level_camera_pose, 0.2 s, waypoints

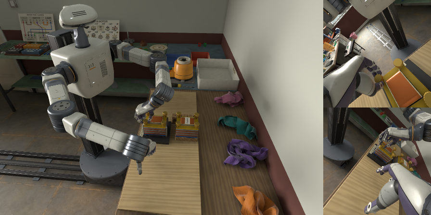R -88 664 515, 0 100 0, 11 0 99, 96, tips 15 -10 123, 24 103 125, 6 105 125, -10 40 66, -21 39 60. L -94 674 769, 1 100 -1, 98 -1 -22, 17, tips 17 -31 124, 24 -62 125, 6 -63 125, -10 -43 56, -22 -42 51. Base. Camera 807, -1 61 79, 100 2 0
R478666379500600500511500599096t500500500i500500500m500500500r500500500l500500500 L477669442501600499598499478017t500500500i500500500m500500500r500500500l500500500 B500500500

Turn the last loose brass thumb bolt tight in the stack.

R478666379500600501511499599096i500502500 L477668442501600500597499524024t500505500i500495500m500495500r500501500
